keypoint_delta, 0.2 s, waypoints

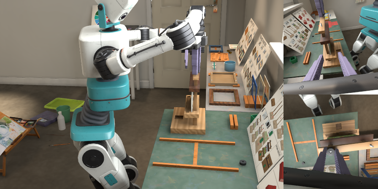R 226 491 1434, 0 100 0, 43 0 90, 26. L 249 559 1718, -14 50 -85, -99 0 17, 50. Base. Camera 796, -2 38 92, 100 4 0

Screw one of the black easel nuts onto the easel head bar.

R501501500504500528496500471 L500500500501500500501500501 B500500500
